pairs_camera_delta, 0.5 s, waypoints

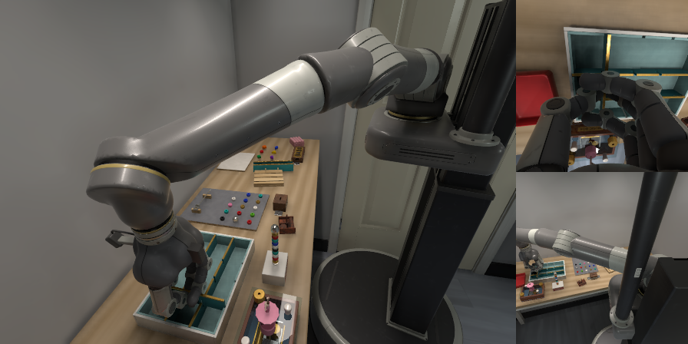R -140 228 471, 6 81 59, 26 -58 77, 0, tips 0 -9 175, 30 -18 148, 0 14 177, -30 -18 147. Camera 485, -5 -88 -48

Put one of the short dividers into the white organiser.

position x=+0 y=+12 z=+7 rotation rx=-0.4 ry=+0.5 rz=-0.8 thumb thumb_x=+0 thumb_y=+7 thumb_z=-4 index index_x=+0 index_y=+0 index_z=+0 middle middle_x=+0 middle_y=-8 middle_z=-3 ring ring_x=+0 ring_y=+0 ring_z=+0
